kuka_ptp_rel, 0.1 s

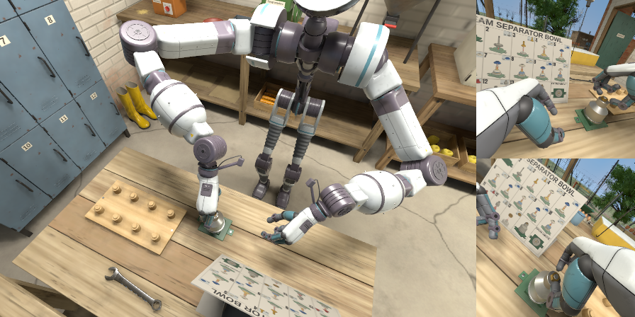R joints 125 45 -118 114 52 -52 74, 722 -121 113, -1 0 -100, 98 21 -1, 15, tips 24 33 133, 26 83 135, 9 54 91. L joints 54 49 -42 117 52 -47 65, 679 81 93, -1 -70 -71, -100 1 0, 19, tips 21 -30 153, 22 -85 155, 9 -54 93. Torso joints 475. Base. Camera 1013 90 899, -56 -23 -79, -40 92 2

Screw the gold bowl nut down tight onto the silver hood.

R: GRIP(14.1)
